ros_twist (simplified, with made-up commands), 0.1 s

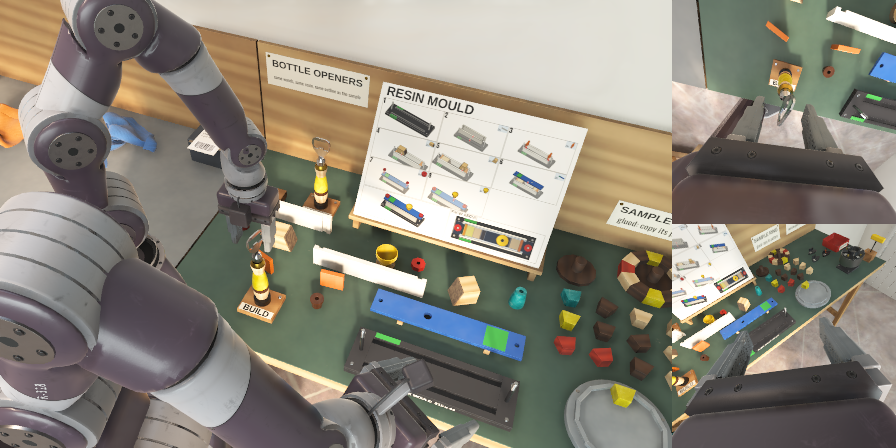R 381 -233 339, 81 18 -55, 24 -97 4, 94. L 279 212 209, -1 0 -100, 76 -65 -1, 53. Base. Camera 144 -449 961, 28 62 -73, 92 -39 2

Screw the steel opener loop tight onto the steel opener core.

right_twist: {linear: {x: 0.000, y: 0.000, z: 0.000}, angular: {x: 0.00, y: 0.00, z: 0.00}}
right_gripper: {position: 0.094}
left_twist: {linear: {x: 0.000, y: -0.001, z: 0.000}, angular: {x: 0.08, y: -0.04, z: 2.09}}
left_gripper: {position: 0.053}
cmd_vel: {linear: {x: 0.000, y: 0.000}, angular: {z: 0.00}}
